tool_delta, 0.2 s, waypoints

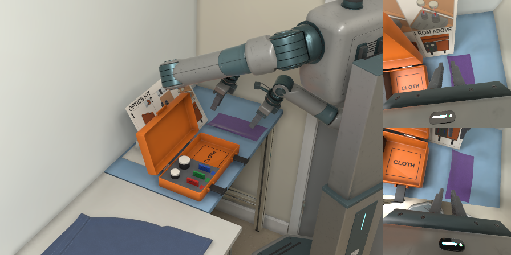R 268 1233 1773, -35 89 31, 49 -11 87, 24. L 107 1201 1863, -27 92 28, 50 -11 86, 24. Base. Camera 1337, 0 58 82, 100 0 0

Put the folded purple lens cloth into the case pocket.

R507545520500500500500 L483466510488498537500 B500500499
